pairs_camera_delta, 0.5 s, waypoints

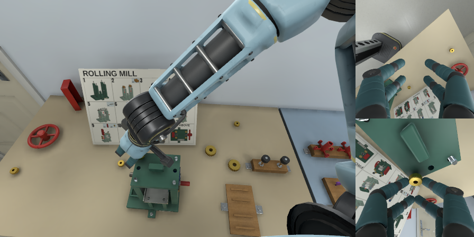R -116 84 484, -31 39 87, -59 63 -50, 21, tips 18 -17 131, 19 20 131, -19 7 127, -19 -7 127. L -460 155 329, 0 63 78, -72 -54 44, 35, tips 18 26 131, 19 -25 131, -19 -26 131, -19 26 131. Base. Camera 1485, 0 -62 -78

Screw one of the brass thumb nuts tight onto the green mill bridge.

R: position x=+0 y=+0 z=+0 rotation rx=+0.0 ry=-1.1 rz=-0.9 grip=+11 thumb thumb_x=+0 thumb_y=-7 thumb_z=+0 index index_x=+0 index_y=+4 index_z=+1 middle middle_x=+0 middle_y=+16 middle_z=+4 ring ring_x=+0 ring_y=-15 ring_z=+4 | L: position x=+0 y=+0 z=+0 rotation rx=+0.0 ry=+0.0 rz=+0.0 grip=+1 thumb thumb_x=+1 thumb_y=+1 thumb_z=+0 index index_x=+0 index_y=+0 index_z=+0 middle middle_x=+0 middle_y=-1 middle_z=+0 ring ring_x=+0 ring_y=+1 ring_z=+0 | base forward=+0 left=+0 turn_left=+0.0
